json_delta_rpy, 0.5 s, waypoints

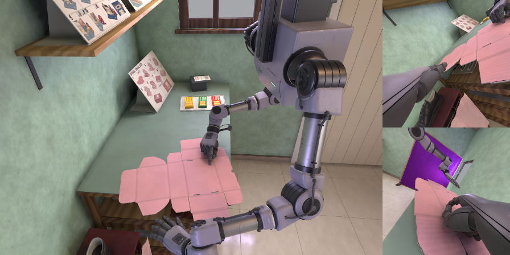R 254 -123 782, 6 40 -92, 52 77 37, 0, tips 33 78 94, 27 113 120, 5 40 64, -11 38 58, -27 36 54. L 476 301 801, 17 -25 -95, -54 78 -31, 29, tips 56 -104 75, 30 -143 97, 5 -152 103, -20 -140 102, -43 -117 90. Base. Camera 465 793 1653, -10 -81 -58, -99 15 -4

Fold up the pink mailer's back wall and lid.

{"right": {"position": {"x": -1.6, "y": -3.8, "z": -13.0}, "rotation": {"roll": -1.9, "pitch": 0.9, "yaw": -0.2}, "thumb": {"thumb_x": -2.0, "thumb_y": -10.3, "thumb_z": 10.2}, "index": {"index_x": -2.0, "index_y": -23.1, "index_z": 6.1}, "middle": {"middle_x": 0.0, "middle_y": -0.1, "middle_z": 0.7}, "ring": {"ring_x": 0.2, "ring_y": 0.0, "ring_z": -0.1}, "little": {"little_x": 0.3, "little_y": 0.1, "little_z": -0.1}}, "left": {"position": {"x": 40.5, "y": -56.7, "z": -65.0}, "rotation": {"roll": 1.8, "pitch": 1.4, "yaw": -4.3}, "grip": 0.31, "thumb": {"thumb_x": 1.3, "thumb_y": 0.2, "thumb_z": -0.4}, "index": {"index_x": -0.1, "index_y": -0.1, "index_z": 0.0}, "middle": {"middle_x": 0.0, "middle_y": -0.8, "middle_z": -1.3}, "ring": {"ring_x": -0.2, "ring_y": -4.6, "ring_z": -4.3}, "little": {"little_x": -0.6, "little_y": -3.8, "little_z": -4.0}}, "base": {"forward": 0.1, "left": -0.2, "turn_left": 0.0}}
